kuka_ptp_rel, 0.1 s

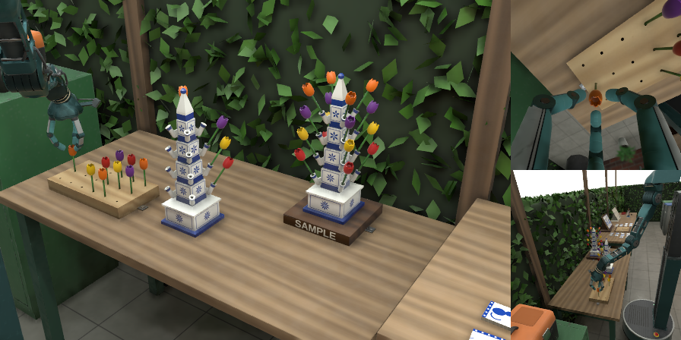R joints -47 24 53 -18 -40 -152, 426 341 128, 0 -1 -100, -88 -48 0, 36, tips 0 -26 152, 23 13 152, -22 13 152. Torso joints 834. Base. Camera -505 -1069 836, 71 54 -45, 60 -80 -1

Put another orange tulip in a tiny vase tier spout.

PTP_REL {A1 0.02, A2 0.41, A3 -1.56, A4 -0.50, A5 1.08, A6 0.61}
GRIP(35.7)
